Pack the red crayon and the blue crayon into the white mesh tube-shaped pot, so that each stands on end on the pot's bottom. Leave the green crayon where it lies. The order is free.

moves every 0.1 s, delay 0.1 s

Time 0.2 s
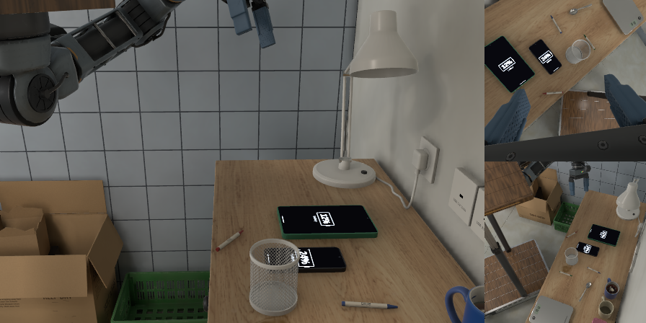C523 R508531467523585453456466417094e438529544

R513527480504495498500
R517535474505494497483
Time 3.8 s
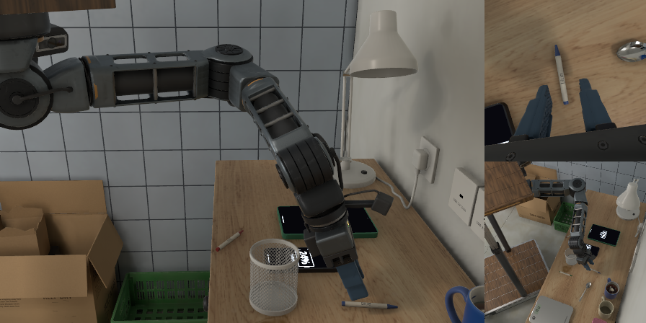C523 R548624409541591496490500401036e493551492

R500519501
R499512500
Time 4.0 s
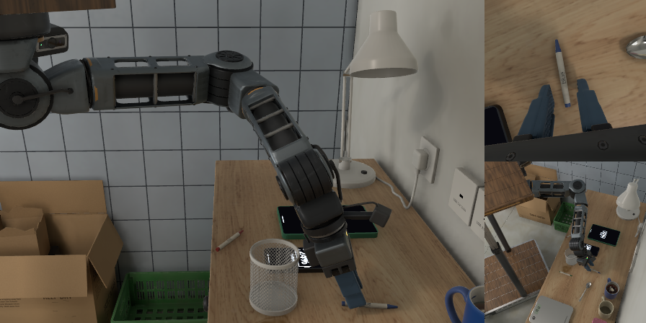C523 R548630409541591496490500401026e493554492

R499505500
hold
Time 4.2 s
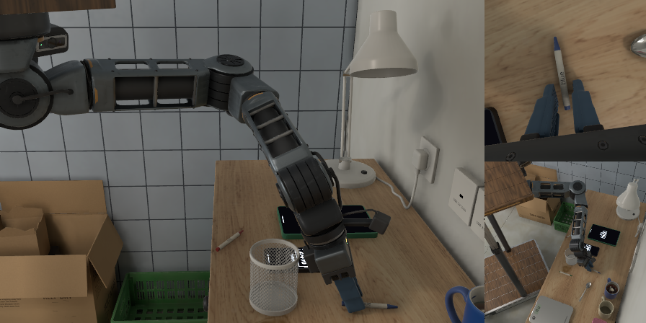C523 R548632409541591496490500401021e493556492

hold
R499499500500500500479
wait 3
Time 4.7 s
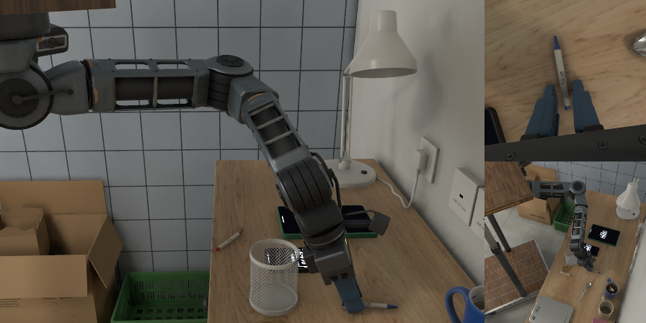C523 R548632409541591496490500401021e492556492

hold
hold
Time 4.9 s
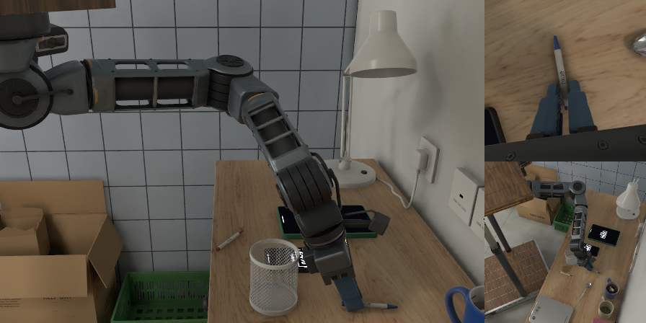C523 R548632409541591496490500401009e492556492

hold
hold
R499493500499499500500
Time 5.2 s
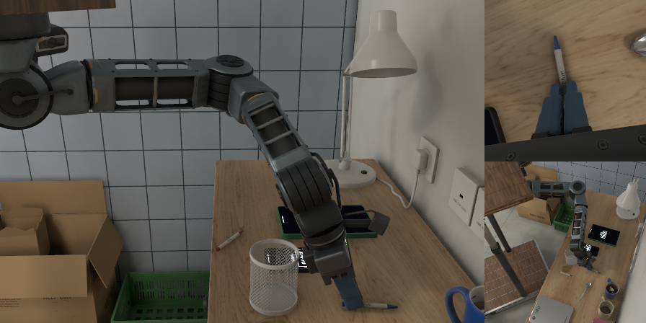C523 R548632409541591496490500401007e492556492

R498482500498498500500
R494468502494493501500
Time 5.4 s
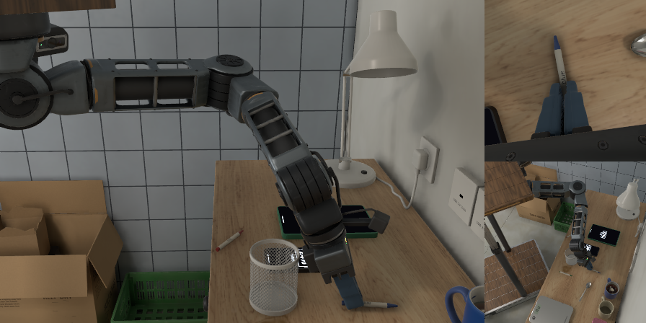C523 R548629409541591495491498400007e492555493

R489456506489486502500
R485453508483480503500
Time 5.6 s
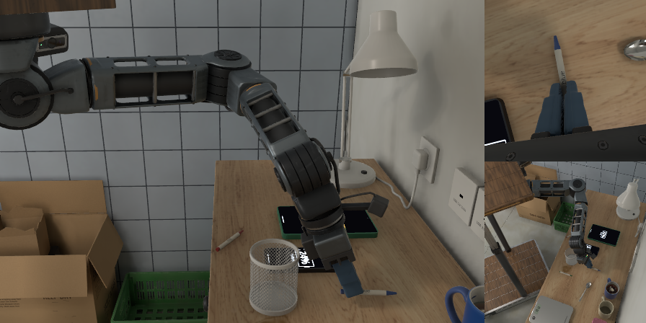C523 R547623410540591493497494400007e492554495

R481456510480476505500
R480462510479475507500
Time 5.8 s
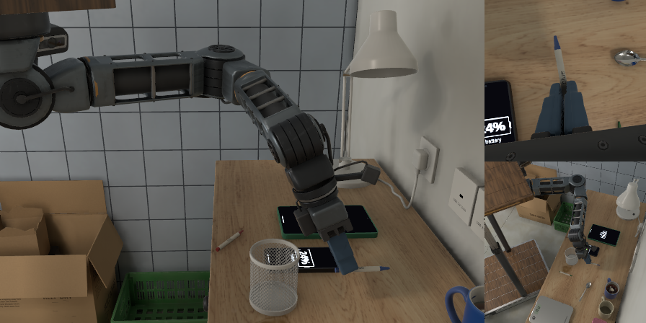C523 R544614412540591487513481403007e489552500

R480466510479474509500
R480470509479474510500
